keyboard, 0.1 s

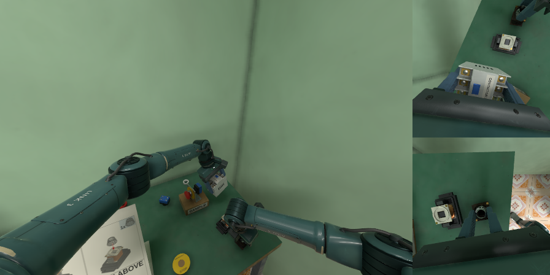R 137 602 336, 22 95 20, 66 1 -75, 26. L 53 518 519, 35 94 -3, -72 24 -65, 80. Base. Camera 1449, 0 47 88, 100 0 0

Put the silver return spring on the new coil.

R> a1 r5 w2 x4 L> x10
